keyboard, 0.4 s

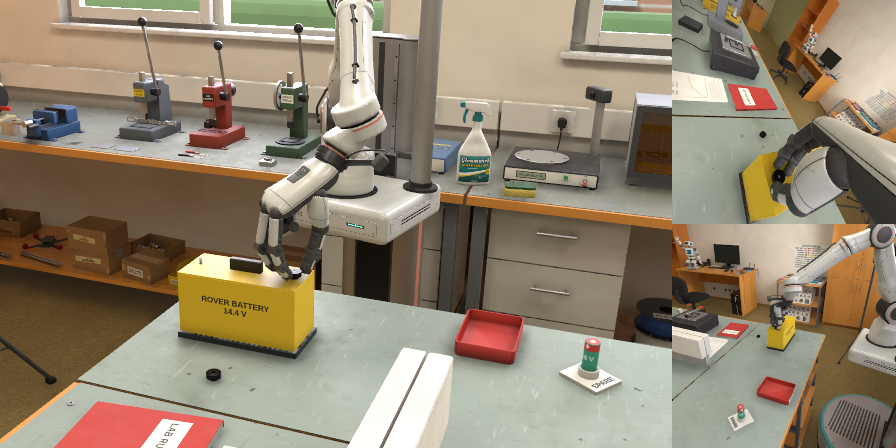R -63 527 1267, 1 100 -1, -90 0 -43, 19, tips 22 46 176, 34 87 178, 9 87 178, -15 61 80, -31 59 72. Base. Camera 686, 1 33 94, 100 -2 0

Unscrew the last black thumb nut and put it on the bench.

> a1 s2 e42 z4 thumb 1 -1 0 index 1 1 0 middle 0 3 0 ring 0 -1 2 little -1 -1 2
